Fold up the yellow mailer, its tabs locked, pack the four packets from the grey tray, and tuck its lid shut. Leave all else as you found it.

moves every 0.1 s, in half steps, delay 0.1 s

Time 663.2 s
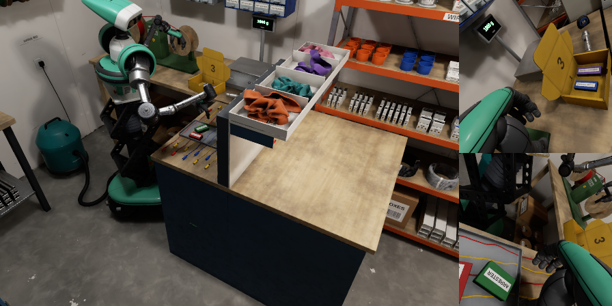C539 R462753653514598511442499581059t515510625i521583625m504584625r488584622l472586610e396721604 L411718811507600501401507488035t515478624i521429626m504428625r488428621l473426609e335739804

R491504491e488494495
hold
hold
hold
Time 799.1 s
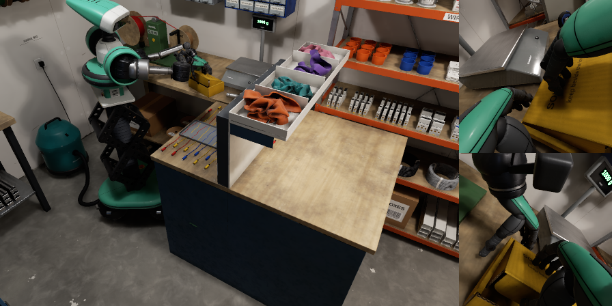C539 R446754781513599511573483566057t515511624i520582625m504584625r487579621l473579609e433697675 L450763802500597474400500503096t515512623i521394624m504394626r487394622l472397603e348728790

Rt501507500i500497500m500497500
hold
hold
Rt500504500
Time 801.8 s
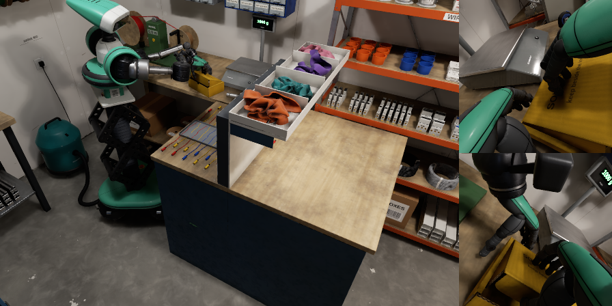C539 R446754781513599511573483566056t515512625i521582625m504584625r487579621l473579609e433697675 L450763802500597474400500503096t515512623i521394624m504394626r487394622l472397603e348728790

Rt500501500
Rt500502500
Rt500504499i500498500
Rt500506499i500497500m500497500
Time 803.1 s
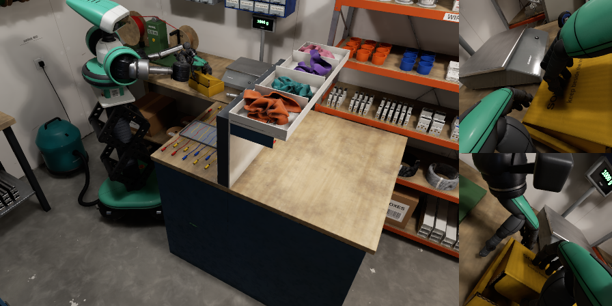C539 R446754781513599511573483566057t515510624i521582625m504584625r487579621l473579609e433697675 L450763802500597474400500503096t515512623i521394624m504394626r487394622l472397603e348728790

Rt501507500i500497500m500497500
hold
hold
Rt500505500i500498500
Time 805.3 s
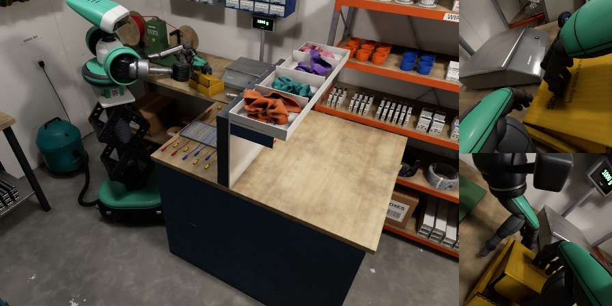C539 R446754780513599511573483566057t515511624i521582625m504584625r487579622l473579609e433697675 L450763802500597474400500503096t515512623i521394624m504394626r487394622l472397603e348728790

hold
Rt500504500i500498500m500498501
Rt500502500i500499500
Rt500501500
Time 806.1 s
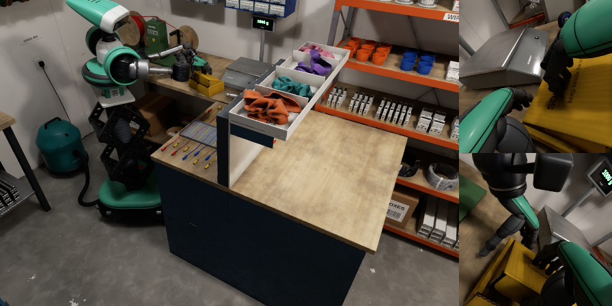C539 R446754780513599511573483566057t515511624i521582626m504584625r487578622l473579609e433697675 L450763802500597474400500503096t515512623i521394624m504394626r487394622l472397603e348728790

Rt501507500i500497500
R502508500500500500500m501497500
R502502500502500498500
R502492500504500496500t500505500
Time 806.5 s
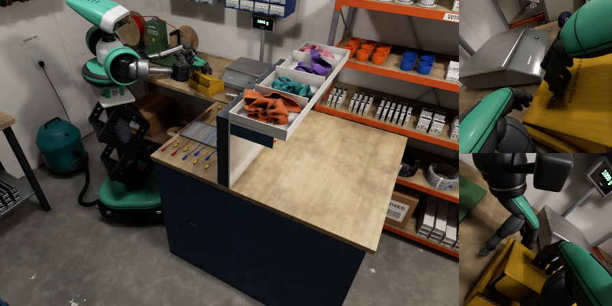C539 R446754781514598512573482566055t515512625i521581626m504583625r487578622l473579609e433697674 L450763802500597474400500503096t515512623i521394624m504394626r487394622l472397603e348728790

R502482502504498496500t500503500i500499500m500499500
R504472504i500498499m500498500l500498500
R506468505i500499500
R504468502t500498499i500502500m500501500r500504500l500504500 Li500501501
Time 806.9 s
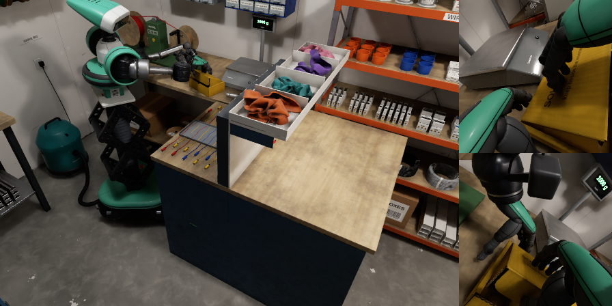C539 R447750781515598514572479567051t515513625i521579625m504581625r487578622l473578609e434696673 L450763802500597474400500503096t515512623i521394624m504394626r487394622l472397603e348728790

R502470502505500494500
R502470500509500491500t499498500l500504500
R502470500509500491500l500503500e505486492
R502470502509500491500 Li500503501
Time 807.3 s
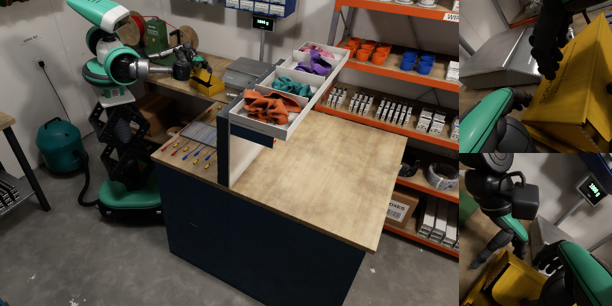C539 R447745782519597517571475566056t515510624i521581625m504582625r487582622l473583609e434694672 L450763802500597474400500503096t515513623i521392624m504394626r487394622l472397603e348728790

R502470504507500491500t500502500
R504470504507500493500t500503500
R504472504509500493500 Li501503501
R500476500507500493500t501503500
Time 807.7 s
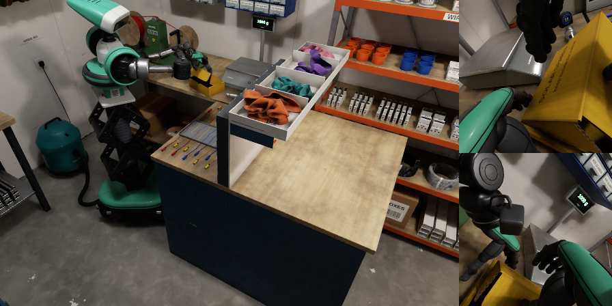C539 R449738783525594522569467564057t515510624i521581625m504582625r487582621l473585609e435692671 L450763802500597474400500503096t515513623i521394624m504394626r487394622l472397603e348728790

R496478496505500492500
R489484491t501500500
R482490484500500500500t500499500 Li500501500
R477498473498500504500
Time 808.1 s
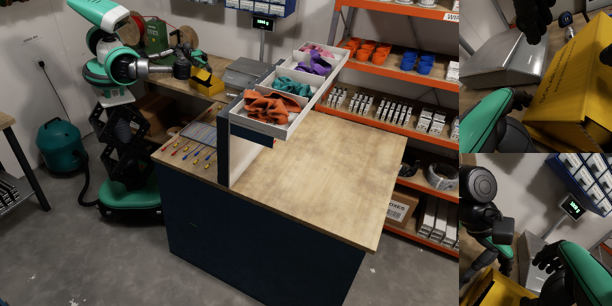C539 R447733782529592526567461563054t515512624i521581625m504582625r487582621l473585609e436691669 L450763802500597474400500503096t515513623i521395624m504394626r487394622l472397603e348728790

R474504465495500506500e505494476 Li500502500
R472510459495500506500e505494472 Li500503501
R471514455493500507500 Li500504501
R471518453493500507500 Li499505502
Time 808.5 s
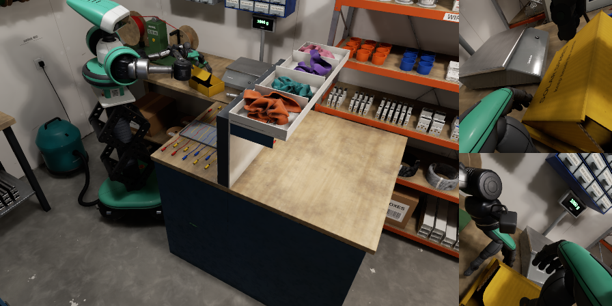C539 R442734775526593524568464564055t515512624i521581625m504582625r487582621l473585609e436691665 L450763802500597474400500503096t515513623i521396624m504394626r487394622l472397603e348728790

R471518455493500507500 Li499506501
R476516461493500505500 Li500505501
R483510472496500504500 Li500504501
R490504483 Li500505501
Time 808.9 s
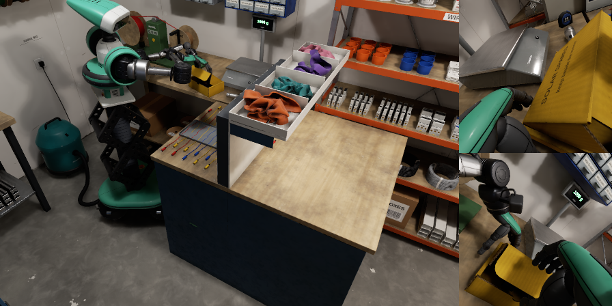C539 R436738765522596520570471565055t515512624i521581625m504582625r487582621l473585609e437692658 L450763802500597474400500503096t515513623i520402626m504394626r487394622l472397603e348728790

R495502493498500502500 Li500504501
hold
Li501500500
Li500501500
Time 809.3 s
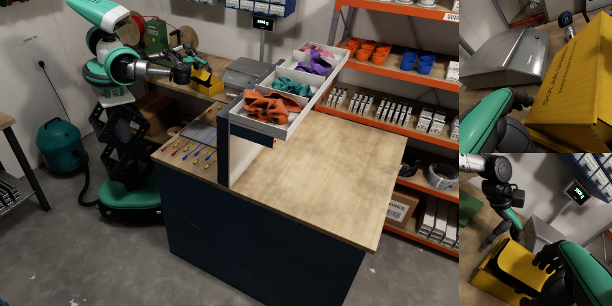C539 R435738763521596518570472565055t515512624i521581625m504582625r487582621l473585609e437692657 L450763802500597474400500503096t515513623i521405627m504394626r487394622l472397603e348728790

hold
Li501500500
Li501500500
hold
hold
Li500501500
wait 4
Li499501501
Li499502501
hold
Li501496499
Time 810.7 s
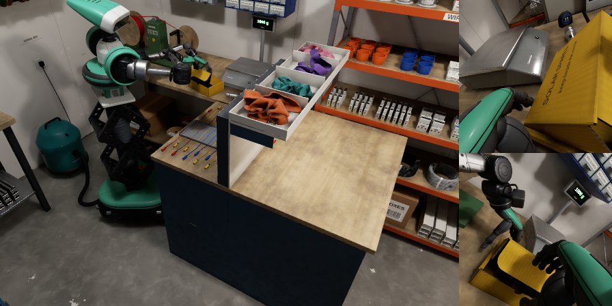C539 R435738763521596518570472565055t515512624i521581625m504582625r487582621l473585609e437692657 L450763802500597474400500503096t515513623i520405627m504394626r487394622l472397603e348728790

Li501493498
Li501492498
Li500494498
Li500496499
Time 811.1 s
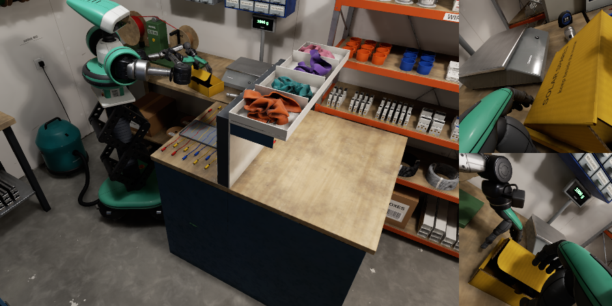C539 R435738763521596518570472565055t515512624i521581625m504582625r487582621l473585609e437692657 L450763802500597474400500503096t515513623i521397625m504394626r487394622l472397603e348728790

hold
hold
hold
R492510495502502502500 L498498498500498500500
R485522488502506504500 L496498496500496500500
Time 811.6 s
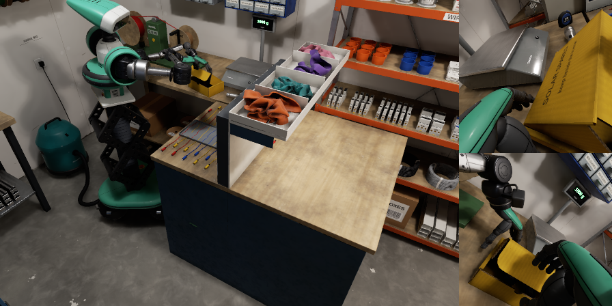C539 R435738763521596519571472565055t515512624i521581625m504582625r487582621l473585609e437693657 L450763802500597474400500503096t515513623i521394624m504394626r487394622l472397603e348729790

R474540479503512508500e496518498 L495500493500494500500
R467552472503516510500e496524498 L495500491500494500500
R461560468503518512500e494534497 L495500491500494500500
R459564467503518512500e492542497 L495502493
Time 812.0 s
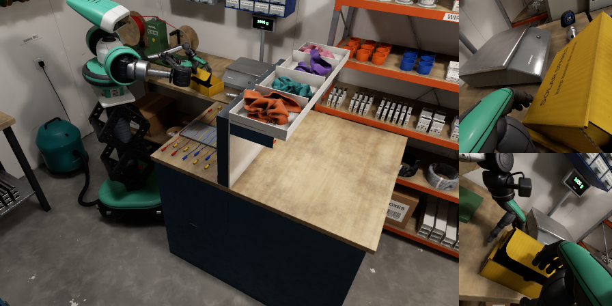C539 R429748758516597519578476558055t515512624i521581625m504582625r487582621l473585609e436698657 L449763801501597474400500499096t515513623i521394624m504394626r487394622l472397603e346731789

R461562468505518513500e488540499 L498498498500498500500
R463560470503516510500e490534497
R470546477501512508500e492528497
R480530484501508506500
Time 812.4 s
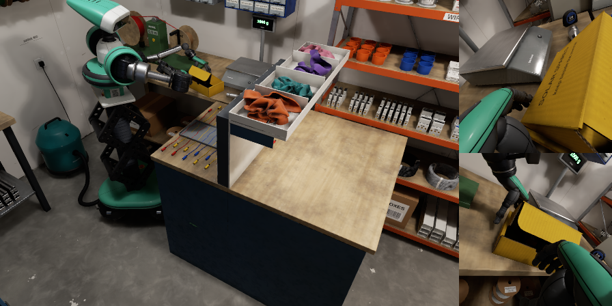C539 R421759752511597519586481548055t515512624i521581625m504582625r487582621l473585609e434704656 L449763800501597474400500497096t515513623i521394624m504394626r487394622l472397603e345731789

R489514491
R496504498 Li501501500
hold
hold
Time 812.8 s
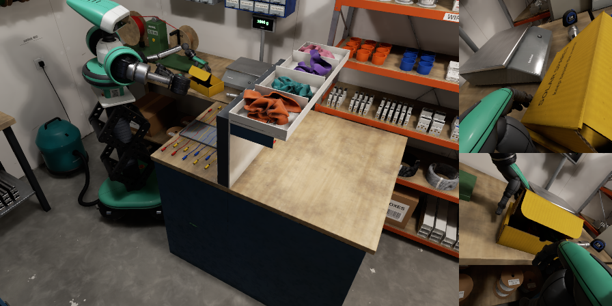C539 R418764750509598520588483545055t515512624i521581625m504582625r487582621l473585609e433707656 L449763800501597474400500497096t515513623i521395624m504394626r487394622l472397603e345731789

hold
hold
hold
hold
Li500499500
hold
hold
hold
Li499501500
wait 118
R504486504501498494500 L498500500
R509470509503494488500 L496498500
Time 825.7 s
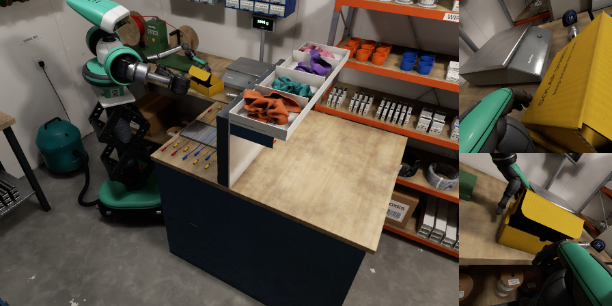C539 R419763750509598519588483545055t515512624i521581625m504582625r487582621l473585609e434707656 L449763800501597474400500497096t515513623i521394624m504394626r487394622l472397603e345731789

R516450516506488483500
R522436522507484475500e510466501 L496498500
R523426525507482471500e510462503
R525424527507482471500e508464499
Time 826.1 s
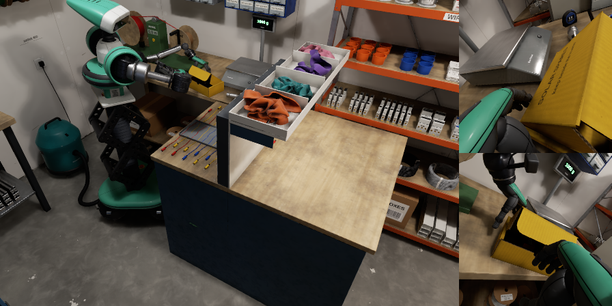C539 R423752755522594525579468552055t515512624i521581625m504582625r487582621l473585609e435701656 L448763800501597474400500497096t515513623i520394624m504394626r487394622l472397603e345732789

R527432527509484473500e506468497 Li501500500
R529444531509486475500
R530466537508488479500 L500500500
R532486544508490485500
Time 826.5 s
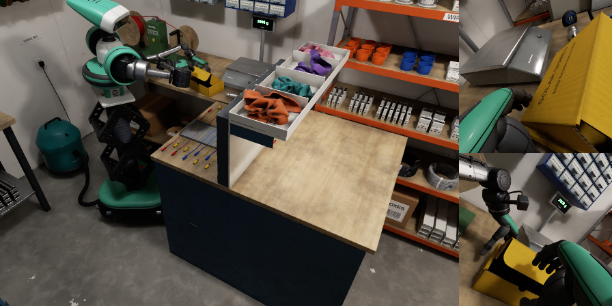C539 R429740760535588533566452557055t515512624i521581625m504582625r487582621l473585609e436696656 L448763800501597474400500497096t515513623i521394624m504394626r487394622l472397603e345732789

R533500546507492491500
R533506546507494493500e498504522 Li500501500
R528510541504496498500e500498522
R523512533500498502500
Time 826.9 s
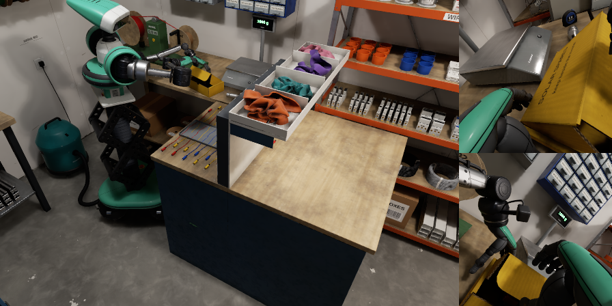C539 R436738770540583539558444559055t515512624i521581625m504582625r487582621l473585609e436696659 L448763800501597474400500497096t515513623i521394624m504394626r487394622l472397603e345731789

R520514524493500507500
R516514518489500511500 Li500500501
R514516516487500513500
R515520514486500515500
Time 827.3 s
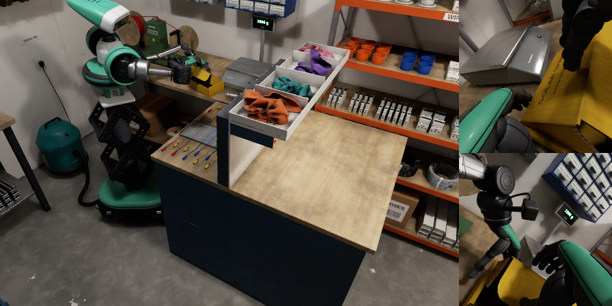C539 R441742776535587535561451562055t515512624i521581625m504582625r487582621l473585609e436695665 L448763800501597474400500497096t515513623i521393624m504394626r487394622l472397603e345732789

R517520514484500516500
R516522516484500516500
R515524514482500516500 Li500502501
R511526511484500514500
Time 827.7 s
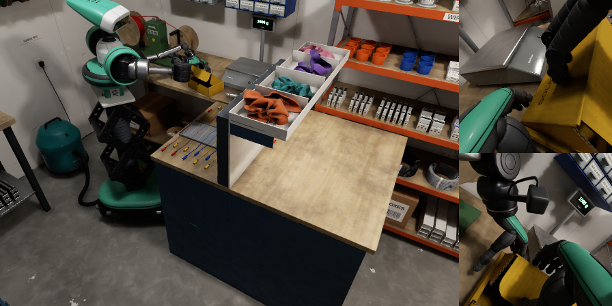C539 R444747779524594524566466567055t515511624i521581625m504582625r487582621l473585609e435694669 L448763800501597474400500497096t515513623i521393624m504394626r487394622l472397603e345732789

R506526505491500509500e498494514 Li500503501
R498528498t499502500e498506504
R495524493498500502500e498510500
R493518491496500504500e500504500
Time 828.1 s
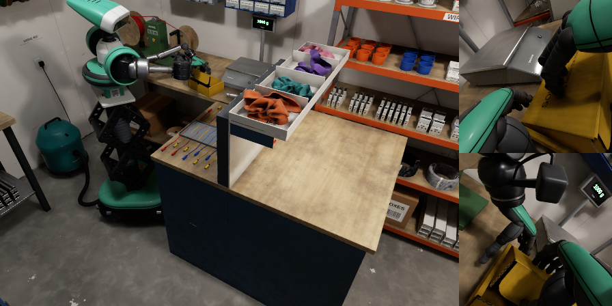C539 R444753779518597519568474569058t515510624i521582625m504583625r487582621l473585609e435694671 L448763800501597474400501497096t515513623i521394624m504394626r487394622l472397603e345731789

R495516493491500509500t500504500m499499501
R498510498487500513500
R502506500487500513500m500498501
R502504500489500511500
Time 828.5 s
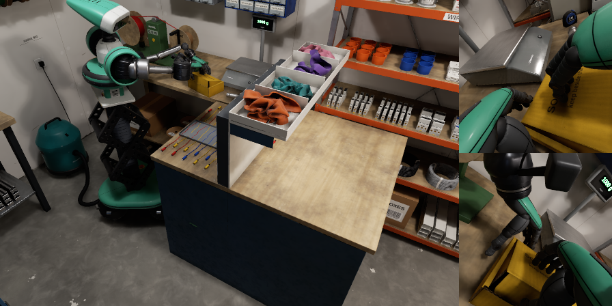C539 R443755778512599512569483570056t514511624i521582625m504583625r487582621l473585609e435693672 L448763800501597474400501497096t515513623i521395624m504394626r487394622l472397603e345732789

Rt501504500m500498500
R500502500
Li501500500
hold
Rm500497500
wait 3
Rt501505499
Li500499500
Rm500496500
Rt501504500i500501500m500497500r500501500
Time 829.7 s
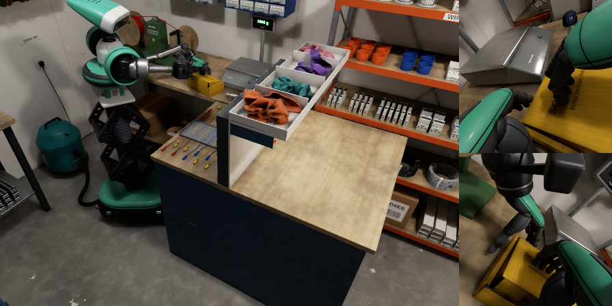C539 R443755778509599509569488571056t515511624i521582625m504583625r487582621l473585609e435693673 L448763800501597474400500497096t515513623i521394624m504394626r487394622l472397603e345732789

R506504497498500502500t501498501i500506500m500503501r500507500l500506500
R515504492496498504500t501490501i500512500m500510501r500512500l499510498
R517506490493498505500t501483500i500515500m499519500r500516500l499511496 Li500501500
R509506493493500507500t500485499i500512500m499519499l500508496
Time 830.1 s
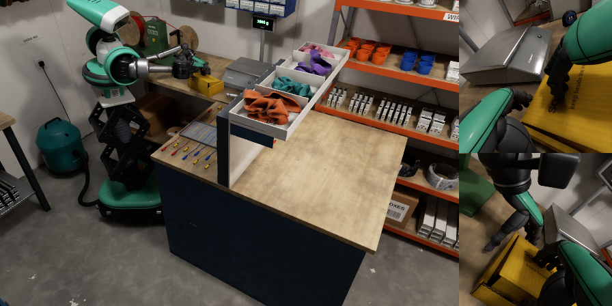C539 R444756777507599507569490572071t516505625i521591626m504590626r487592622l473592608e435693673 L448763800501597474400500497096t515513623i521393624m504394626r487394622l472397603e345732789

R498504496491500509500m500511499r500506500
R492504495491500509500t499497500m501501500
R492506495491500507500t499500500m501496500
R493510493491500507500l499504498
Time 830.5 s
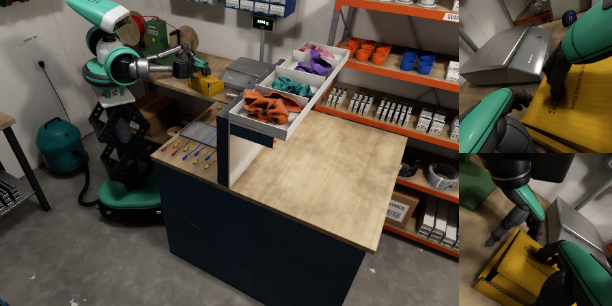C539 R444756776501600502569498572096t515493624i521602625m504605625r487600622l473596606e435692673 L448763800501597474400500497096t515513623i521394624m504394626r487394622l472397603e345732789

R495512493493500507500i500498500m500494500
R495514493495500506500m500494501
R493516493i501498500m500493501
R493514491m500492501
